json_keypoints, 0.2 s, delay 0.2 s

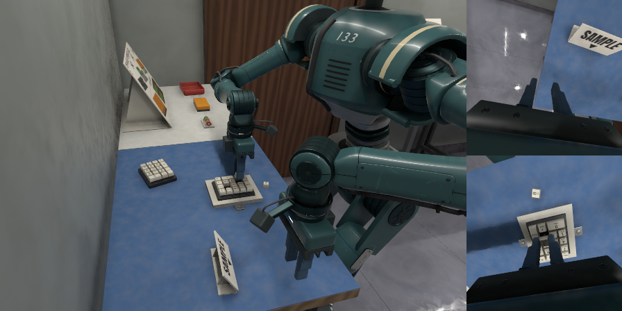R 323 -31 59, 0 0 -100, -1 100 0, 17. L 323 343 107, 0 0 -100, 1 -100 0, 30. Base. Camera 536 677 540, -23 -84 -50, -97 25 3
{"right": {"points": [323.3, -30.9, 179.3, 323.0, -49.0, 59.3, 322.7, -12.1, 59.4]}, "left": {"points": [323.0, 343.5, 227.2, 323.5, 318.0, 107.3, 323.1, 368.0, 107.1]}, "base": [0.0, 0.0, 0.000]}

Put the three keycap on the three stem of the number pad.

{"right": {"points": [322.1, -30.7, 167.4, 321.7, -45.8, 47.3, 321.4, -14.6, 47.4]}, "left": {"points": [323.0, 343.5, 227.1, 323.5, 318.0, 107.2, 323.1, 368.0, 107.1]}, "base": [0.1, -0.1, 0.000]}
